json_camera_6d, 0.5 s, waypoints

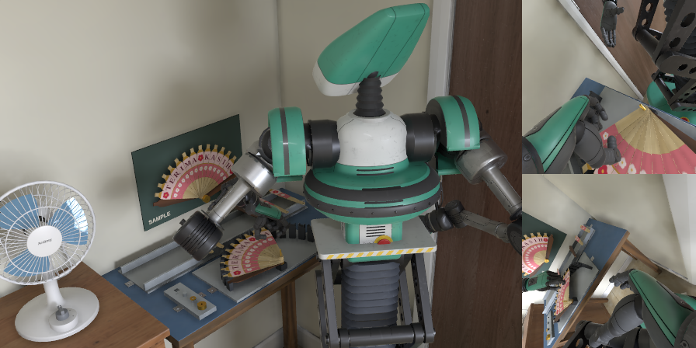R 364 179 1722, -94 35 -6, -2 12 99, 96, tips 15 -12 123, 21 106 124, 4 106 125, -13 107 122, -28 104 102. L 33 202 1816, 4 90 44, -96 16 -25, 18, tips 17 -23 107, 17 -70 108, 6 -43 74, -10 -40 66, -22 -39 59. Base. Camera 1015, -6 -91 -42
{"right": {"position": [0.364, 0.179, 1.722], "rotation": [-0.352, -0.930, 0.105, -0.023, 0.121, 0.992], "gripper": 0.096, "thumb": [0.015, -0.012, 0.123], "index": [0.021, 0.106, 0.124], "middle": [0.004, 0.106, 0.125], "ring": [-0.013, 0.107, 0.122], "little": [-0.028, 0.104, 0.102]}, "left": {"position": [0.033, 0.202, 1.816], "rotation": [0.291, 0.410, -0.864, -0.956, 0.161, -0.246], "gripper": 0.018, "thumb": [0.017, -0.023, 0.107], "index": [0.017, -0.070, 0.108], "middle": [0.006, -0.043, 0.074], "ring": [-0.010, -0.040, 0.066], "little": [-0.022, -0.039, 0.059]}, "base": [0.000, 0.000, 0.000]}

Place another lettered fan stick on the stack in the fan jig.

{"right": {"position": [0.364, 0.179, 1.722], "rotation": [-0.354, -0.929, 0.105, -0.024, 0.121, 0.992], "gripper": 0.096, "thumb": [0.015, -0.012, 0.123], "index": [0.021, 0.106, 0.124], "middle": [0.004, 0.106, 0.125], "ring": [-0.013, 0.107, 0.122], "little": [-0.028, 0.104, 0.102]}, "left": {"position": [-0.124, 0.183, 1.861], "rotation": [0.632, 0.283, -0.721, -0.773, 0.304, -0.558], "gripper": 0.019, "thumb": [0.017, -0.023, 0.107], "index": [0.017, -0.070, 0.108], "middle": [0.006, -0.043, 0.074], "ring": [-0.010, -0.040, 0.065], "little": [-0.021, -0.039, 0.059]}, "base": [0.000, 0.000, 0.000]}
